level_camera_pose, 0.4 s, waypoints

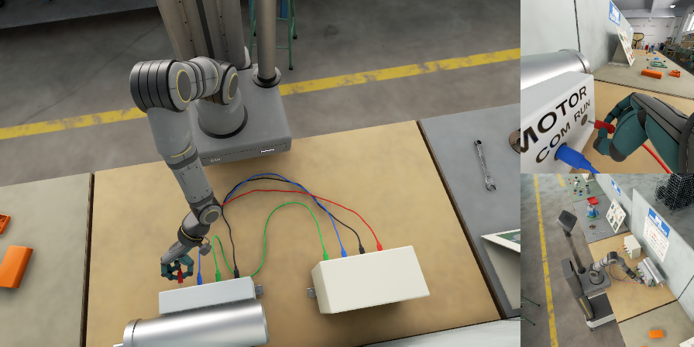R -237 861 87, 11 75 -65, -99 0 -16, 3, tips 15 26 90, 15 46 92, 5 38 52. Base. Camera 918, -3 91 41, 100 3 0
R441715272511575435401500484003t500500500i500500500m500500500 B500500500

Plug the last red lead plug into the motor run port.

R441715269511573433401500484000t500505497i503489493
